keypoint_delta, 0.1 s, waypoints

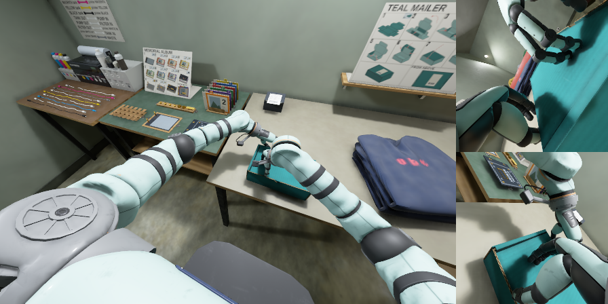R 127 511 343, -6 99 -13, 4 13 99, 49, tips 12 9 104, 18 67 106, 3 74 105. L 186 531 474, 41 90 13, -85 33 41, 24, tips 13 -21 105, 17 -58 106, 3 -57 105. Base. Head 25 45. Camera 1400, -3 76 65, 100 4 0

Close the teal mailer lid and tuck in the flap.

R500503500499498493500500503t501498500i500505500m500499501 L500500500496502502503499499t500500500i500500500m500500499 B500500500 E497497
